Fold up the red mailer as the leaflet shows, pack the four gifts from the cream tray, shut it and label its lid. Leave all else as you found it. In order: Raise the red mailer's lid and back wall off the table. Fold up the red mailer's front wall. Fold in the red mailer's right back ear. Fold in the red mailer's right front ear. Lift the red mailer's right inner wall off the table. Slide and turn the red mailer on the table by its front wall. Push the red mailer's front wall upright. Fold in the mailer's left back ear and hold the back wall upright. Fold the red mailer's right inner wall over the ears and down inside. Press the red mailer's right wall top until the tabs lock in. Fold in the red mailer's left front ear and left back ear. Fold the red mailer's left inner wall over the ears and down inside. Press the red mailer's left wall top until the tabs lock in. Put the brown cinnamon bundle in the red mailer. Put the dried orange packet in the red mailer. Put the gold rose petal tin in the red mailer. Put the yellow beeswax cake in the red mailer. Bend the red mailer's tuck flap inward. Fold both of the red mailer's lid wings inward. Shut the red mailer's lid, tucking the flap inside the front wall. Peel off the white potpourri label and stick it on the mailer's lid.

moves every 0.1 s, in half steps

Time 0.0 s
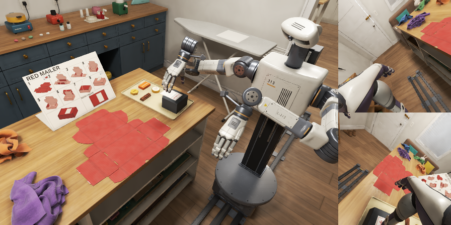C539 R519666514500600500433500426096t515488623i521606624m504606625r487607622l472604602e550676589 L563668412500600500567500574096t515512623i521394624m504394625r487393622l472396602e651640390

hold
R500496500 L500496500
R500484500e500484500 L500484500e500484500
R500466500e500466500 L500466500e500466500
R500450500e500450500 L500450500e500452500
R500440500e497442500 L500440500e499446502
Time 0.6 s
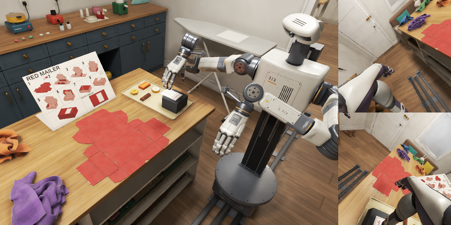C539 R519661514500600500433500426096t515488623i521606624m504606625r487607622l472604602e550670589 L563664412500600500567500574096t515512623i521394624m504394625r487393622l472396602e650635390

R500444500e497444500 L500444500e500446500
R500450500e497450500 L500450500e500450500
R500458500e500458500 L500458500e500458500
R500458500e500458500 L500458500e500458500
R500460500e501460498 L500460500e500458500
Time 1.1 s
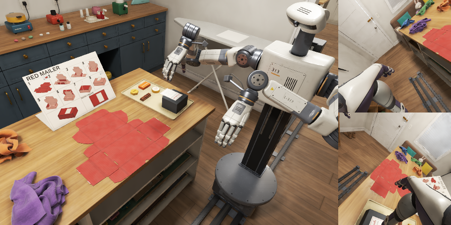C539 R519648515500600500433500426096t515488623i521606624m504606625r487607622l472604602e550657589 L563651412500600500567500575096t515512623i521394624m504394625r487393622l472396602e650623390

R500460500e503460500 L500460500e501458498
R500470500e506468500 L500470500e501464498
R500486500 L500486500
L500498500
hold
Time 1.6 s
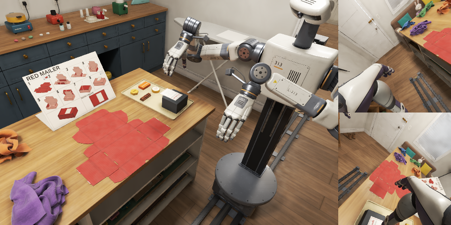C539 R519641515500600500433500426096t515488623i521606624m504606625r487607622l472604602e550651589 L563644412500600500567500574096t515512623i521394624m504394625r487393622l472396602e651616390

hold
R500498500
hold
B501500497
B504500490
B510500479
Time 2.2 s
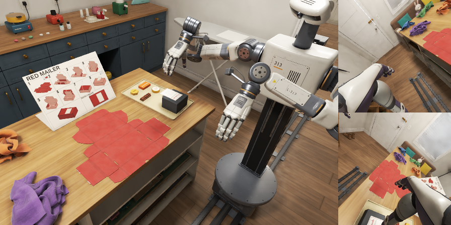C539 R519641516500600500432500426096t515488623i521606624m504606625r487607622l472604602e551651589 L562644413500600500568500574096t515512623i521394624m504394625r487393622l472396602e649616390

B516500467
B521501455
B525502446
B530502437
B533504430
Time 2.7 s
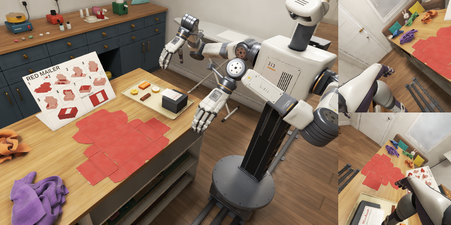C539 R514641531500600500421500438096t515488623i521606624m504606625r487607622l472604602e557651599 L540644423500600500579500562096t515512623i521394624m504394625r487393622l472396602e621616386

B536507424
B539509419
B540511417
B539514416
B537516417
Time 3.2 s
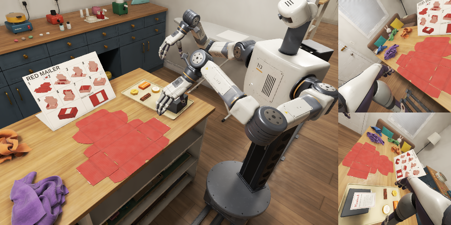C539 R513641556500600500407500463096t515488623i521606624m504606625r487607622l472604602e575651608 L508644444500600500593500537096t515512623i521394624m504394625r487393622l472396602e576616386

B535517420
B532518424
B528518429
B523517437
B519516446
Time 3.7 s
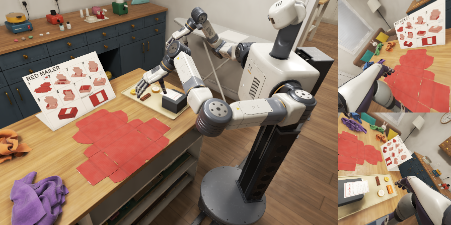C539 R523641574500600500401500489096t515488623i521606624m504606625r487607622l472604602e596651609 L488644468500600500599500511096t515512623i521394624m504394625r487393622l472396602e539616394

B516514456
B512511466
B507507478
B503503489
hold
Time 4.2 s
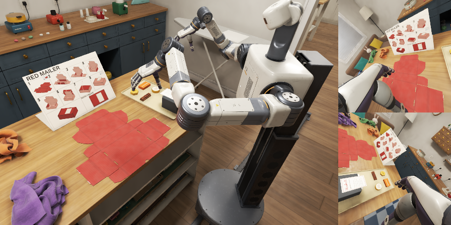C539 R529641580500600500400500500096t515488623i521606624m504606625r487607622l472604602e606651606 L483644478500600500600500500096t515512623i521394624m504394625r487393622l472396602e526616399

hold
hold
hold
hold
Lt511493502i500495498m500498500
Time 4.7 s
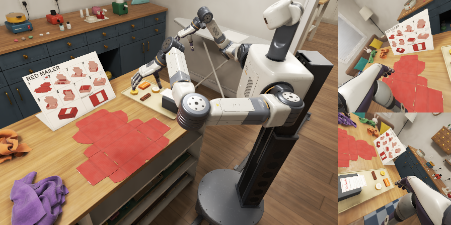C539 R530641580500600500400500500096t515488623i521606624m504606625r487607622l472604602e606651606 L484644478500600500600500501096t515512623i521394624m504394625r487393622l472396602e526616399

Lt542468499i502485493m500490498r499495498l499499499
Lt559437483i504470481m500476494r498486495l496494496
Lt546414463i505471479m500462483r496472485l492487489
Lt503412452i504475478m500465480r496470480l490485487
Lt485442464m500482488l492487487
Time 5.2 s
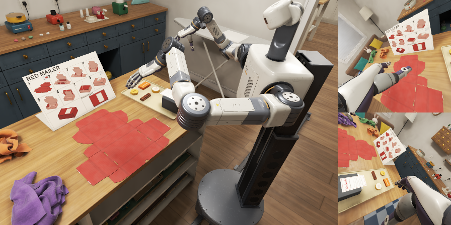C539 R530641580500600500400500500096t515488623i521606624m504606625r487607622l472604602e606651606 L484644478500600500600500501052t579426592i526363604m504356611r484367609l465387596e526616399

Lt480472484i501494493m500491492r499489490l495492492
Lt489492497m501496496r499495495
Lt493497500i500500499l499497496
Rt511507502i500505498m500502500 Lt496498499i500500499l499498497
Rt543533499i502515493m500510498r500506498l499501499 Li500500499l499498497
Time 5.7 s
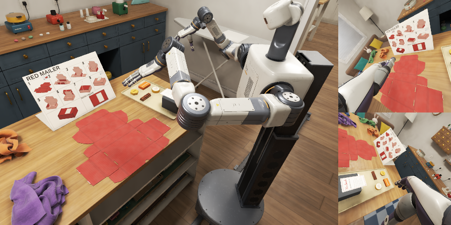C539 R530641580500600500400500500096t517489623i521607624m504607625r487607622l472604602e606651606 L484644478500600500600500501029t556397575i526359601m505347603r482356598l461379587e526616399

Rt560563483i504530481m500524494r498514495l496506496
Rt546586463i505529479m500538482r496528485l492513489 Li501496495l500499499
Rt502587452i504525478m500535480r496530480l490515487
Rt483557466m501518488r497521484l492513487
Rt481528483i501506493m501507493r498511489l495508492
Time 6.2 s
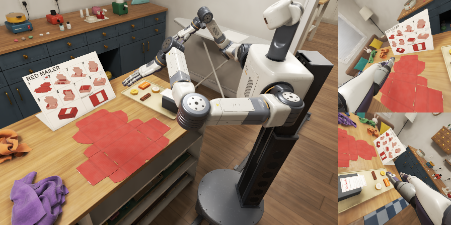C539 R530641580500600500400500500037t567594581i526642599m504650606r483640603l463616593e606651606 L484644478500600500600500500028t556397575i527360601m505347602r482356598l460377585e526616399

Rt493509493m500504496r499505495 Li500497496
Rt494504498i500500499l499503496
R500502500i500500499l499502497
R496506499498502499500t496502500i500500499l499502497
R493514496498504499500t499501500
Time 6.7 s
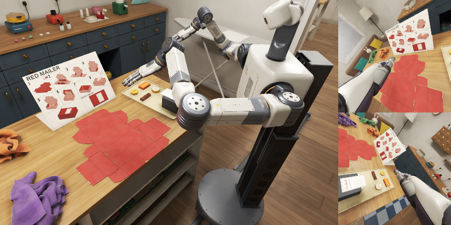C539 R529642580500600500400500500028t556603575i526639602m504654602r482645597l460622586e606651606 L484644478500600500600500500028t556397575i526359601m505347602r482356598l460377585e526616399

R488522495497506497500t499501500i501504495l500501499e494512495
R485530493497508495500t501500500e488518492
R481536491495512493500t498501500e484520491
R476544487495514493500t499500500e484520491
R473550482495514493500t498501500i500503496e481524489
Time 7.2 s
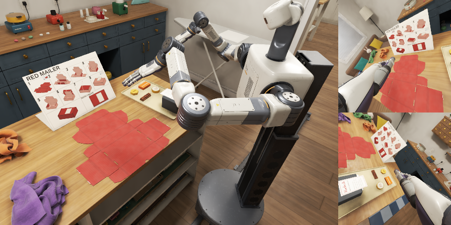C539 R526649578504600496400504508028t555604575i527640601m504654602r482645597l460623585e603655605 L484644478500600500600500500028t556397575i526359601m505347602r482356598l460377585e526616399

R469556475495514493500e478526486
R465562470495516493500t501500500e473528482
R465568461495516493500e470532479
R464568456498516493500t501500500e467532477
R464568447500516494500t501500500e464530477
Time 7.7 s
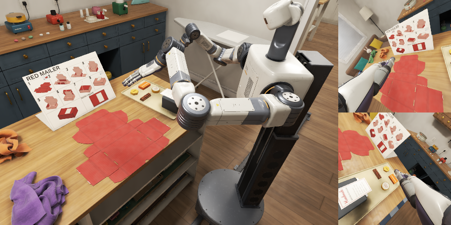C539 R518665570510599492403511521028t556604574i526641601m504654602r482645597l460623585e596662600 L484644478500600500600500501029t556397575i526359601m505347602r482356598l460377585e526616399

R463568439500514497500
R464570432501514498500
R465566424503512500500e455528469
R467560419504510501500t499500500e453522469
R470556416506506505500e454520468
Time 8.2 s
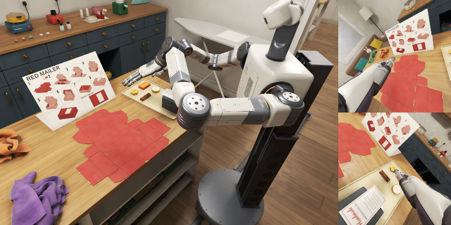C539 R509681552511599492406513532028t556604574i526641601m504654602r482645597l460623585e585669593 L484644478500600500600500501029t556397575i526359601m505347602r482356598l460377585e526616399

R473550413506506508500e454518468
R478546409506504511500e452516466
R481540409506502511500e451512465
R485534410507498514500e454508465
R487528412505498515500e455504466
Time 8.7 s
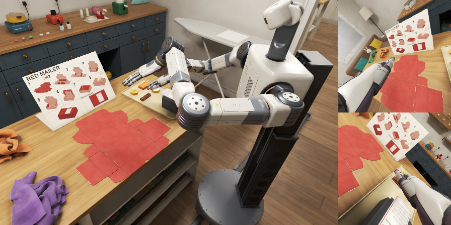C539 R503692531502600498406503535028t555604574i526641601m504654602r482645597l460623585e574672585 L484644478500600500600500501029t556397575i526359600m505347602r482356598l460377585e526616399

R493524414506496518500e458502469
R496520422506496518500e460500470
R499516428504494517500e463498473
R501514435504494517500e465498473
R503510442502494515500e470496477
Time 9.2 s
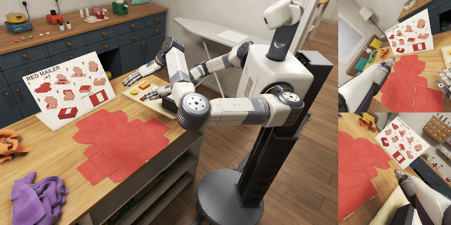C539 R501697512487599502406487531028t555604574i526641601m504654602r482645597l460623585e564672577 L484644478500600500600500500029t556397575i526359600m505347602r482356598l460377585e526616399

R505508449501494514500e473496479
R503506457501494511500e478494483
R505504464502494510500e481496486
R502502473501496508500e486496488
R503502481500496506500e492498493
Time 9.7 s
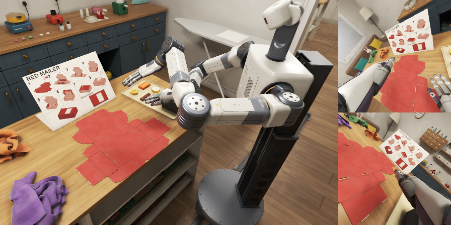C539 R502698501477597503406477526028t555604574i526641601m504654602r482645597l460623585e558671573 L484644478500600500600500501029t556397575i526359600m505347602r482356598l460377585e526616399

Re497498497
hold
R500500500
hold
hold
L498536472502508504500
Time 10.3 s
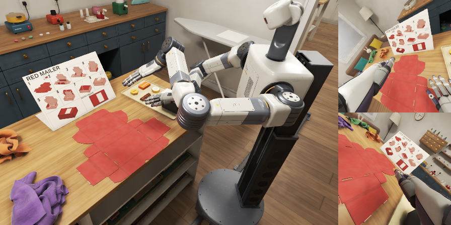C539 R502698500476597503406476525028t555604574i526641601m504654602r482645597l460623585e558671573 L484644478500600500600500500029t556397575i526359600m505347602r482356598l460377585e526616399

L498572445502514510500
L498600424502518510500
L496596425504518511500
L495596427504520511500e546556405
L497594431504520511500e552550410
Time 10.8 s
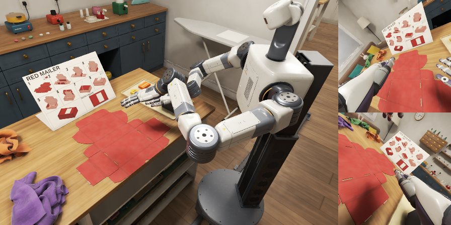C539 R502698500476597503406476525028t555604574i526641600m504654602r482645597l460623585e558671573 L482667461491600503598510484029t556397575i526359600m505347602r482355598l460377585e533630378

L496596428504520511500e558548415
L496596428504518511500e562546419
L495596427504518511500
R500504500 L495596427504518511500
R500522500 L496594428504518511500
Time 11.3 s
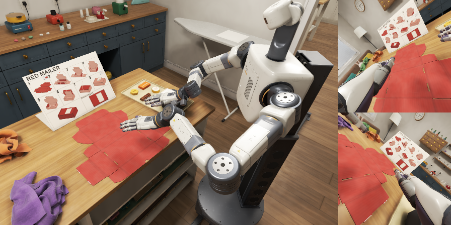C539 R502699500476597503406476525028t555604574i526641600m504654602r482645597l460623585e558671573 L481691443482598508593520469029t556397575i526359600m505347602r482355598l460377585e548641359

R500544500 L496596428504518511500
R503558500 L496596428504518511500
R501560498500500503500e516514500 L495594427504518511500e550518467
R501560498 L495594427504518511500
R500556500 L495588432504518511500
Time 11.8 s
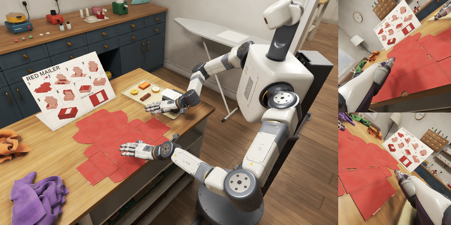C539 R502712500475597503407475526028t555604574i526641600m504654602r482645597l460623585e562675573 L479714425475596514585529456029t556397575i526359600m505347602r482355598l460377585e562647349

R502536501 L498560456502512507500
L499524483
R499502502
hold
R500500500
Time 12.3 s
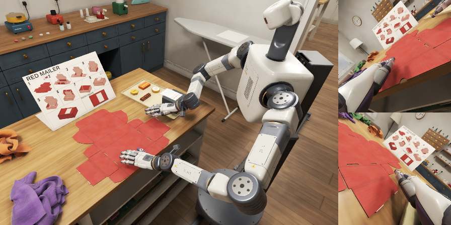C539 R502716500475597503407475525028t555604574i526641600m504654602r482645597l460623585e563676572 L479720422473595515583531453029t556397575i526359600m505347602r482355598l460377585e565649348

hold
R500504500 L500502500
R503530500 L502520501
R506556500 L503540500
R507564498e514516493 L504552501
R505550497e508510494 L500546494500502500500
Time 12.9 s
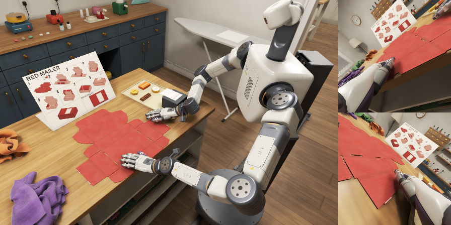C539 R503725500475597503407475526029t555604574i526641600m504654602r482645597l460623585e565679571 L480727422473595516582531453029t556397575i526358599m505346602r482355598l460377585e566654349

R516530479500492500500 L498530475500506500500
R531516461500482497500 L497518452498512499500
R539512446498476496500i501500499m501497503 L492514432497514497500i500503503m499502502
R543510442500474494500 L493512425498514496500i499501500m498503503
R544510440500472494500i502496503m502496504r501498502 L493512425498512496500i499504503
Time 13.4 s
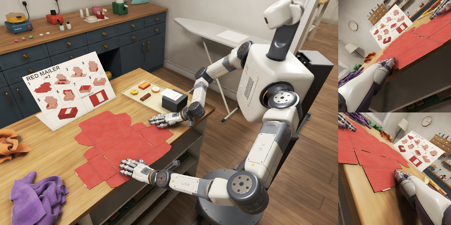C539 R510727490473596499404473512031t555604574i525644596m503656599r482647595l460623585e566681569 L478728411473594520576533444032t556397575i528356596m505345599r482354596l460377585e565648347

R544508443500472494500i503499500m502496505r501497503e492504488 L495510424497512495500i499501500m498504504r500502502
R544510443500472494500i503496503 L495510427497512495500i498504503r500502503
R543510442501474493500i503499498r501497503 L493510425497514495500i498501499
R543510442501474493500m501495506 L495510427497514495500i497504503
R542508446501474493500i503499498 L495510429497512495500i498501499m499503504r499501501
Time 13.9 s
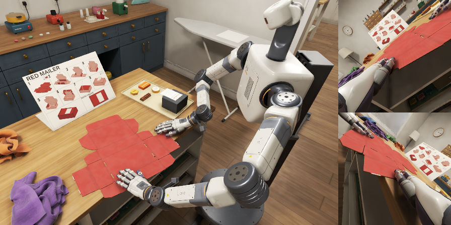C539 R520727477473596494404473492031t555604574i528643595m504656599r482646595l460623585e566683566 L477728395476594522568533434031t556397575i527356595m504345599r483354596l460377585e561637347

R529508464i502499499m502494507 L497510452i499501499r499501501
R514508483501490493500m502493507 L498510477497502495500i499503501m499504505
Ri499500502m502493508r501497504 Li499502501m499505506r499502503
Ri498500502m502492509 Lm499506507r499503503
Ri498499503m503493508 L501508496498498496500i500501502m499507508
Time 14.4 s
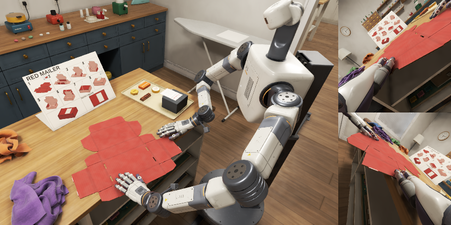C539 R522727474474596492405473487031t555604574i528644595m504656599r482646596l460623585e565684564 L477728391477595523566533432031t556397575i526357594m504345599r482354596l460377585e559636347

R495492512505498488500i498499502m503491509r502495505 L498512499503498500500m499507508
R485462535510494477500m503491510r502495505e468456531 L495518503512498508500i501501503m499507508r500504504
R467448559512492471500i499500501r501496505e462434549 L492524506518498516500m499507508
R450458573508494475500r500500501e474432560 L489524506521500521500i501501503
R439480577505498486500m498503497r499502498e493442560 L488522508521500521500i500503504r500503504
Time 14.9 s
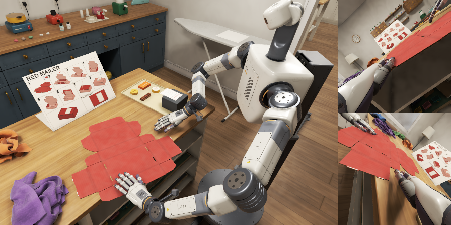C539 R516719485489599498402489481026t555604574i526643597m507647609r484642600l460623585e560674572 L475731393465587535561550438029t556396574i527357597m504348604r482357599l460377585e562645348

R430494580502500491500m498506494r499503497 L489522509520498520500t499499500i500500501m499505505r500503503
R429502579m498506494 L489522509520498520500i500499499r500502502
R425506580500500497500 L488524508518498521500r500501500
R426508555499500502500 L489520506515498516500m499502502
R424512508498500511500m500500499r500500499 Lt499500501m499502501r500501501
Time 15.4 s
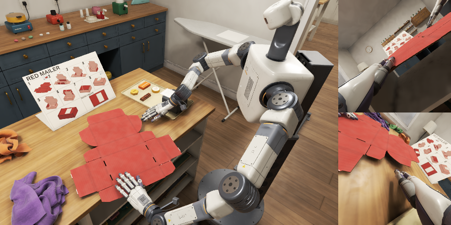C539 R499720502491600498402491481029t555604574i526643597m505653602r483645598l460623585e562664584 L472733395451573548551568448028t556396574i527357597m504349605r482357599l460377585e563658354

R425516467497500519500e473518461 L497510500502498501500m499501501
R424516450496500520500r500500499 Lt500500501
R427504453497500519500 L501502496494500492500t501501501m500502502
R437488456498500514500 L505494491483500480500m500501501r501501502
R456472465i501501499r500500501 L511486488472500471500t499500501r501501502
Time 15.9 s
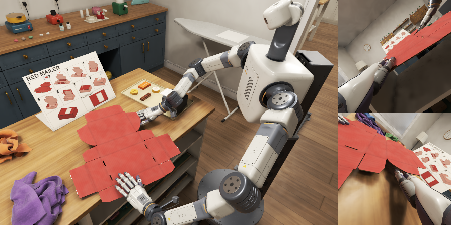C539 R481720492477597496405477482029t555604574i526643597m505653602r483645597l460623585e555668573 L473733394456578544555562444030t557397575i527356596m504347602r482356598l460377585e563656353

R478466473499500504500 L515484486468500467500t500500501r501500501
R496466483i501501498 L515486486468500467500r500500501
R503466487i501501498 L515490489466500465500t499499499r501500500
R503466487 L512496489472500471500r501503503
R502468486i501500500e487486497 Lr501505505
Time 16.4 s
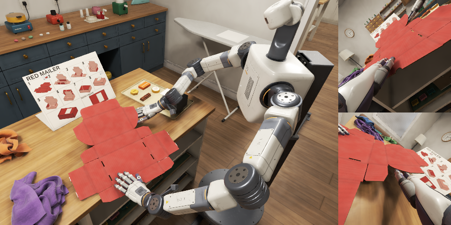C539 R480712488476597495405476482030t555604574i527644596m505653602r483645598l460623585e552667570 L476727391474593525566536434032t556396574i527354594m503343597r482354597l460377585e561638347

R504458477500496500500t501500500e483480498 Li501503504r501506506
R509440465500486500500i500499501 Lt501500500m501506508r500501501
R513428458500476500500t502500499
R516432461500466500500 Li500505506m501508509r500501500
R519446460500464500500 Lt497499500m501511513r500502501
